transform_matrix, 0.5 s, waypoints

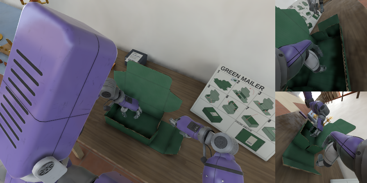R 495 -245 119, 30 29 -91, 16 93 34, 17, tips 17 25 106, 17 69 108, 6 44 74, -10 40 66. L 487 -11 45, 0 0 -100, -49 87 0, 35, tips 15 -22 124, 23 -72 125, 7 -72 125, -10 -41 65. Base. Camera 88 -220 788, 58 26 -77, 48 -88 6
right matrix: -0.942 0.158 0.296 0.495 0.245 0.926 0.286 -0.245 -0.229 0.342 -0.911 0.119; gripper: 0.017; thumb: 0.017 0.025 0.106; index: 0.017 0.069 0.108; middle: 0.006 0.044 0.074; ring: -0.010 0.040 0.066
left matrix: -0.873 -0.487 -0.005 0.487 -0.487 0.873 0.002 -0.011 0.003 0.004 -1.000 0.045; gripper: 0.035; thumb: 0.015 -0.022 0.124; index: 0.023 -0.072 0.125; middle: 0.007 -0.072 0.125; ring: -0.010 -0.041 0.065
base: 0.000 0.000 0.000

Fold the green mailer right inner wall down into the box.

right matrix: -0.966 0.226 0.125 0.491 0.258 0.854 0.452 -0.276 -0.004 0.469 -0.883 0.125; thumb: 0.017 0.024 0.106; index: 0.017 0.070 0.108
left matrix: -0.869 -0.495 0.002 0.487 -0.495 0.869 -0.004 -0.015 0.000 -0.005 -1.000 0.007; index: 0.023 -0.071 0.125; middle: 0.006 -0.072 0.125; ring: -0.010 -0.041 0.066
